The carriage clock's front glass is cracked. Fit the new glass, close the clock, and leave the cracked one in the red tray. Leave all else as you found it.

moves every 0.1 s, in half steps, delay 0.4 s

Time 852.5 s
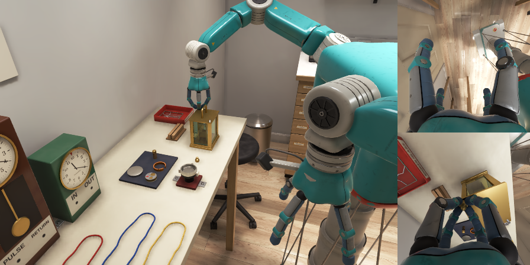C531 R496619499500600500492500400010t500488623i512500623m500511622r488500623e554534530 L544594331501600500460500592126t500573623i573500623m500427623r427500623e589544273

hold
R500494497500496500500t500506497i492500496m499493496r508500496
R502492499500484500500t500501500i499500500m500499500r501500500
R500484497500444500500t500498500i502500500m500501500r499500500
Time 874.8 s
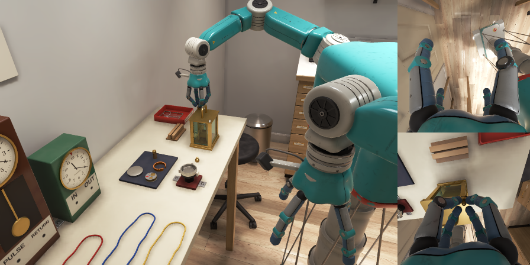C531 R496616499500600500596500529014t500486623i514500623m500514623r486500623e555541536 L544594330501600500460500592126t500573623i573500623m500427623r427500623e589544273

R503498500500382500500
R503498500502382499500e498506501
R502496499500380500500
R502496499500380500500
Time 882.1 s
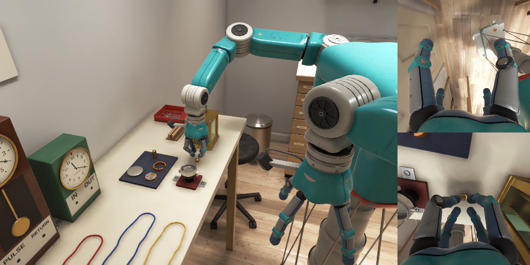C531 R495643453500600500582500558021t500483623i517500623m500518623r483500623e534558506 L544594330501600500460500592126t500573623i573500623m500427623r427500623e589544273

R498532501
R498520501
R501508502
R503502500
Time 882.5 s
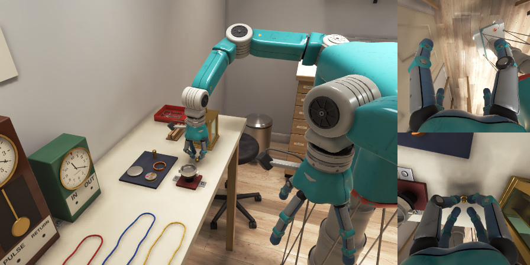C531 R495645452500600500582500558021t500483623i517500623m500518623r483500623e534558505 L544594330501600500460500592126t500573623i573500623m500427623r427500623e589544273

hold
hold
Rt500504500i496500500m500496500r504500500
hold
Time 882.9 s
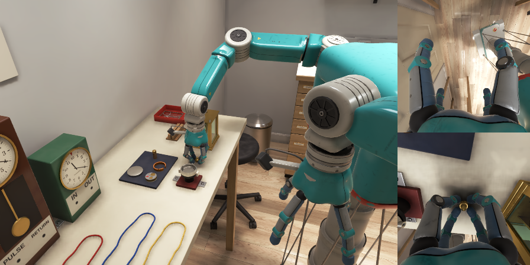C531 R494649453500600500582500558021t500483623i517500623m500517623r483500623e533561504 L544594330501600500460500592126t500573623i573500623m500427623r427500623e589544273

Ri496500500m500495500r504500500
Rt500504500i495500500m500495500r505500500
Rt500504500m500497500r505500500
Rt500502499i496500498m500496498r504500498
Rt500505496i490500494m500490494r510500494
Rt500509494i484500490m500484490r515500490
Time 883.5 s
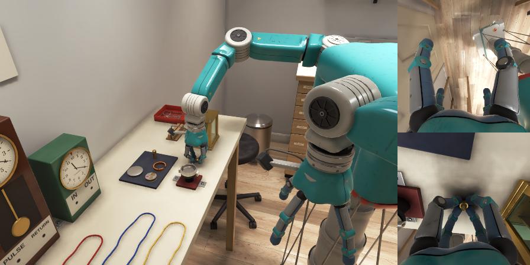C531 R494649452500600500582500558015t500486623i514500623m500514623r486500623e533561504 L545594330501600500460500592126t500573623i573500623m500427623r427500623e589544273

Rt500510494r516500491
Rm500486492r515500492
Ri486500492r514500492
hold
hold
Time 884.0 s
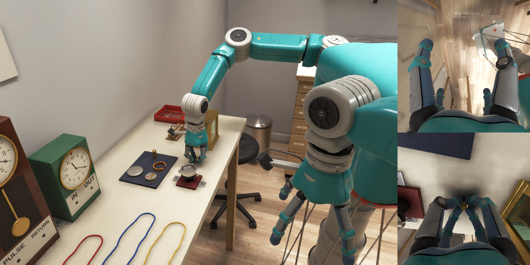C531 R494650453500600500582500558011t500488622i512500622m500512622r488500622e533561504 L544594330501600500460500592126t500573623i573500623m500427623r427500623e589544273

R503474500500482500500
R503448500500458500500
R504434505500428500500
R507432509500404500500
R510432513500392500500
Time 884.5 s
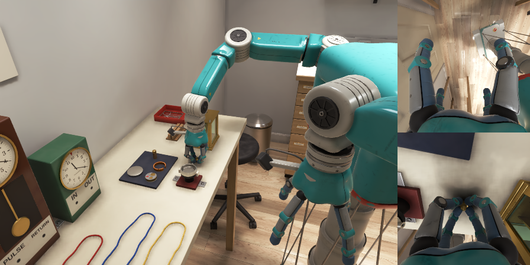C531 R494650453500600500582500558011t500488622i512500622m500512622r488500622e533561504 L544594330501600500460500592126t500573623i573500623m500427623r427500623e589544273

R512432516500388500500
R515434519502388499500
R517436522502388499500e518470529
R520438525500386500500e520472532
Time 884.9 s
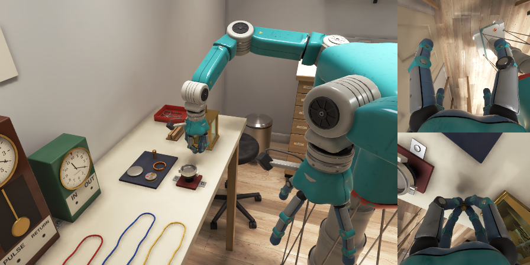C531 R495637454500600500544500590011t500488622i512500622m500512622r488500622e535555508 L544594330501600500460500592126t500573623i573500623m500427623r427500623e589544273

R521440530500386500500e524476537
R524444534500388500500
R525450536500388500500
R528470542502390499500
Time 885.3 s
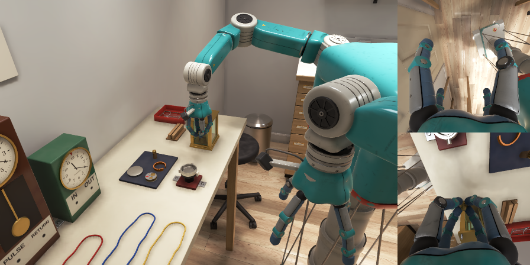C531 R498624458500600500463500593011t500488622i512500622m500512622r488500622e538549514 L544594330501600500460500592126t500573623i573500623m500427623r427500623e589544273

R529492543502396499500
R521518530500420500500e517508528
R510534513500450500500e503514510
R504526502502478499500
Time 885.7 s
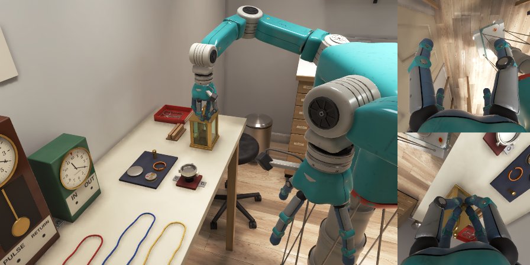C531 R502612465500600500406500533011t500488622i512500622m500512622r488500622e544545523 L544594330501600500460500592126t500573623i573500623m500427623r427500623e589544273

R502508499500494500500
hold
hold
R502498499500470500500
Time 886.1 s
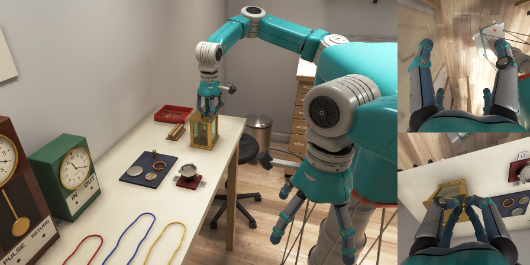C531 R506615471500600500403500475011t500488622i512500622m500512622r488500622e548547530 L545594331500600500460500592126t500573623i573500623m500427623r427500623e589544273

R500498500500438500500
R501498502500426500500
R501500502501434502500
R503502500501472502500
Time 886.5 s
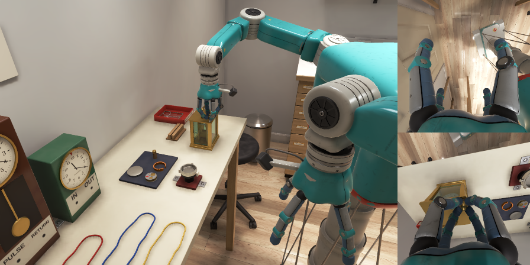C531 R506616471500600500404500472011t500488622i512500622m500512622r488500622e548548530 L545594331501600500460500592126t500573623i573500623m500427623r427500623e589544273

R502502499500518500500
R502504499500554500500i485499491m500487493r514499492e498492494
R502504499500574500500
R502502499500582500500i485499491r514499492
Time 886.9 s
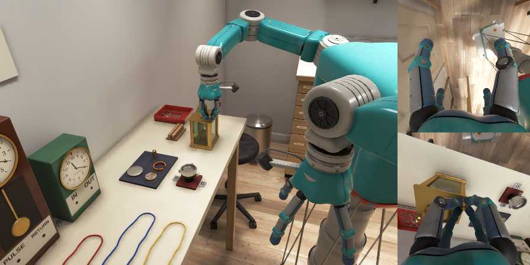C531 R506616471500600500428500431011t500488622i512500622m500512622r488500622e547550530 L544594331501600500460500592126t500573623i573500623m500427623r427500623e589544273

R501502502500582500500i486499492r514499492
R500502500498572501500i486499492r515499492
R502500499498556501500i486499492r515499492
R502498499500532500500i486499492r515499492
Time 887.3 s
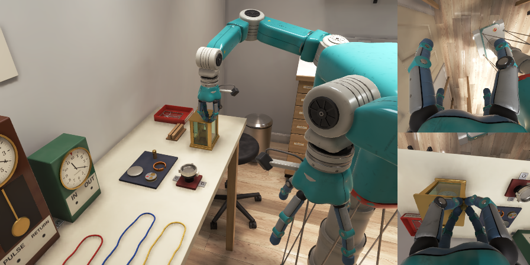C531 R506618471500600500413500450011t500488622i512500622m500512622r488500622e547549530 L544594331501600500460500592126t500573623i573500623m500427623r427500623e589544273

R502496499500512500500i486499492r515499492
Ri486499492r515499492
Ri486499492r515499491
R502498499500502500500i486499492r515499491
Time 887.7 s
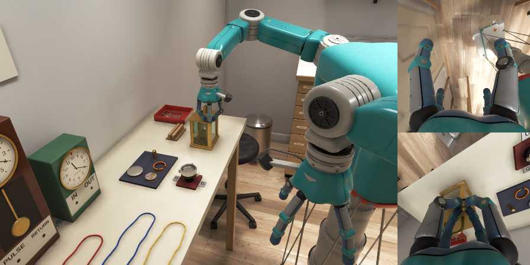C531 R506619471500600500400500508011t500488622i512500622m500512622r488500622e547549530 L544594331501600500460500592126t500573623i573500623m500427623r427500623e589544273

R502498499500522500500i486499492r515499491
R502496499500548500500i486499492r515499492e500492497
R502496499500578500500i486499492r515499492
R502498499498600501500i486499492r515499492
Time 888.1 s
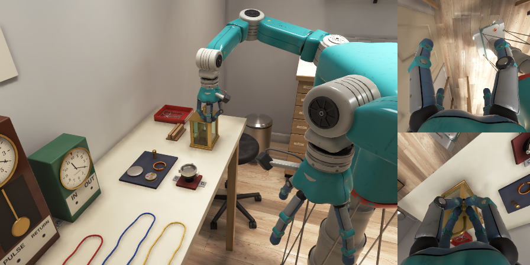C531 R506619471500600500401500514011t500488622i512500622m500512622r488500622e547549530 L544594331501600500460500592126t500573623i573500623m500427623r427500623e589544273

R502496499498610501500i486498492r515498491e502490499
R502496499500612500500i486498492r515498491
R502498499500612500500i486498492r515498492
R502496499498614501500i486498492r515498492e502486496
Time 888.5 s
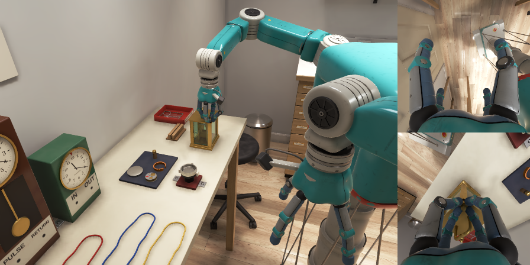C531 R506619471500600500411500546011t500488622i512500622m500512622r488500622e547548529 L544594331501600500460500592126t500573623i573500623m500427623r427500623e589544273

R502496499498614501500i486498492r515498492
R502496499499612498500i486498492r515498492
R502496499499612498500i486498492r515498492
R502496499500614500500i485498492r515498492e499486493
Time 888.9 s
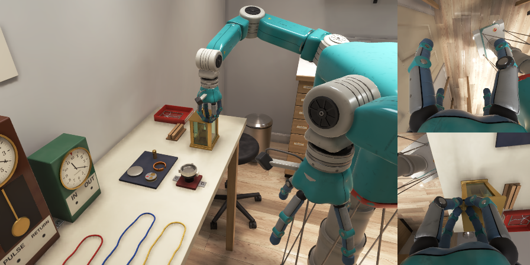C531 R506619471500600500474500597011t500488622i512500622m500512622r488500622e547546529 L544594331501600500460500592126t500573623i573500623m500427623r427500623e589544273

R502496499500614500500i486498492r515498492
R502496499500612500500i485498492r515498492
R502496499500612500500i485498491r514498492
R502496499500612500500i485498491r514498492e501484492
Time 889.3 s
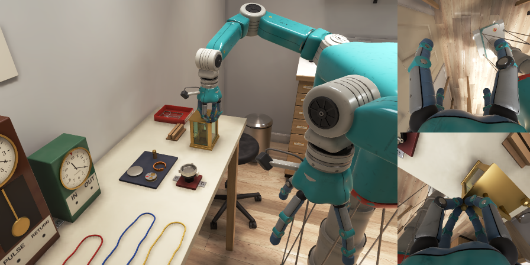C531 R506619471501600500556500583011t500488622i512500622m500512622r488500622e547544528 L544594331501600500460500592126t500573623i573500623m500427623r427500623e589544273

R500496497500614500500i485498491r514498492
R502496496500614500500i485498491r514498492
R500496497498612501500i485498491r514498492
R500496497498612501500i485498491r514498492e501482489
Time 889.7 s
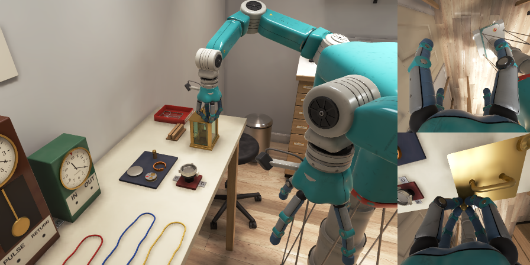C531 R506619471500600500599500514011t500488622i512500622m500512622r488500622e547541527 L544594331501600500460500592126t500573623i573500623m500427623r427500623e589544273

R502496496500612500500i485498491r514498492
R502496496500612500500i485498491r514498492
R500494497500612500500i485498491r514498492
R500496497498606501500i485498492r514498492
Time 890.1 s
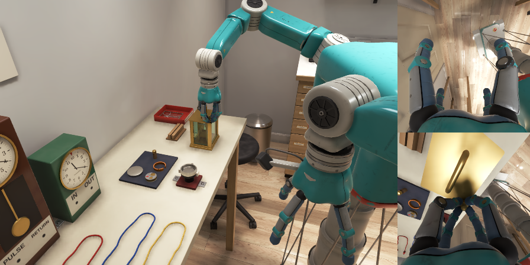C531 R506619472500600500576500435011t500488622i512500622m500512622r488500622e548538525 L544594331501600500460500592126t500573623i573500623m500427623r427500623e589544273

R500496497498566501500i485498492r514498492
R500494497500524500500i485498492m500488494r514498492
Ri485498492r514498492
Ri485498491r514498492
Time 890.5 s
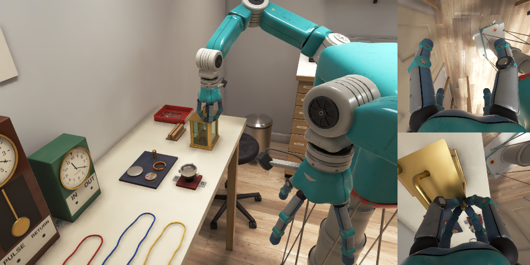C531 R506619472500600500502500400011t500488622i512500622m500512622r488500622e548535523 L544594331501600500460500592126t500573623i573500623m500427623r427500623e589544273

Rt500507496i488499494m500490495r511499494
R500494497498494501500t500502499i496499498m500497498r504499498
R500490497500484500500t500499500i501500500m500501500r499500500
R500484497500444500500t500498500i502500500m500502500r498500500
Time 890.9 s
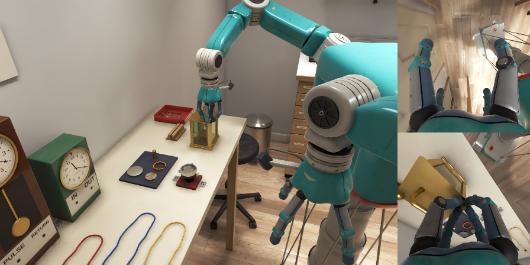C531 R506619472500600501472501404011t500488622i512500622m500512622r488500622e548533522 L544594331501600500460500592126t500573623i573500623m500427623r427500623e589544273

R502480499500402500500m500502500e503506510
R503486500500384500500e503506510
R501494502500382500500t500499500i502500500m500503500r498500500
R501498502501382502500t500498501m500502501r497500501
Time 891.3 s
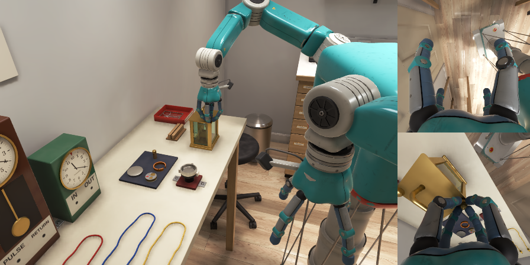C531 R506618471500600500482500402014t500486623i514500623m500513622r487500622e548534522 L544594331501600500460500592126t500573623i573500623m500427623r427500623e589544273

R501498502501380502500i502500501m500502501
R503498500500380500500
R503498500502382499500m500501500
R501498502501382502500i501500500e498510504
